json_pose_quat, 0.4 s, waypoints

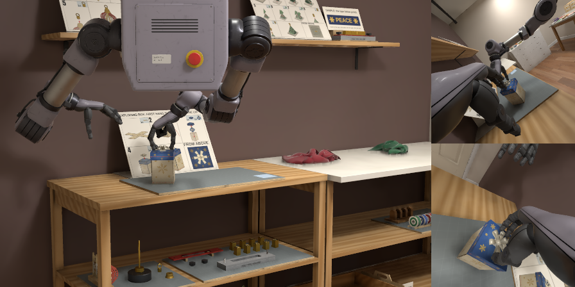R 612 64 150, 14 -1 -99, 8 100 0, 47, tips 14 15 124, 24 81 125, 5 73 125, -12 41 57, -27 38 54. L 491 268 231, 16 -39 -91, -34 84 -42, 96, tips 15 12 123, 26 -106 124, 5 -106 125, -16 -106 122, -40 -101 104. Base. Camera -1770 -32 443, 99 -4 -12, -5 -100 0
{"right": {"position": [0.612, 0.064, 0.150], "rotation": [0.071, 0.038, 0.997, -0.003], "gripper": 0.047, "thumb": [0.014, 0.015, 0.124], "index": [0.024, 0.081, 0.125], "middle": [0.005, 0.073, 0.125], "ring": [-0.012, 0.041, 0.057], "little": [-0.027, 0.038, 0.054]}, "left": {"position": [0.491, 0.268, 0.231], "rotation": [0.041, -0.188, 0.958, -0.210], "gripper": 0.096, "thumb": [0.015, 0.012, 0.123], "index": [0.026, -0.106, 0.124], "middle": [0.005, -0.106, 0.125], "ring": [-0.016, -0.106, 0.122], "little": [-0.040, -0.101, 0.104]}, "base": [0.000, 0.000, 0.000]}

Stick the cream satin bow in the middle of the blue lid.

{"right": {"position": [0.612, 0.063, 0.145], "gripper": 0.032, "thumb": [0.016, 0.026, 0.123], "index": [0.023, 0.071, 0.125], "middle": [0.005, 0.072, 0.124], "ring": [-0.012, 0.042, 0.056], "little": [-0.027, 0.039, 0.051]}, "left": {"thumb": [0.015, 0.013, 0.123], "index": [0.026, -0.107, 0.124], "little": [-0.040, -0.102, 0.103]}}
